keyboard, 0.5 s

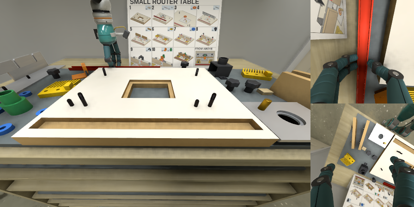R 340 -97 262, -1 100 0, -86 0 -50, 126, tips 0 -75 146, 12 74 147, -12 74 147. L -178 150 460, 0 100 2, 0 2 -100, 20, tips 0 19 145, 12 -17 146, -12 -17 146. Base. Head 0 38. Camera 179, 0 62 79, 100 0 0

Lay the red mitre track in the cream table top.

L> d2 r48 s5 x15
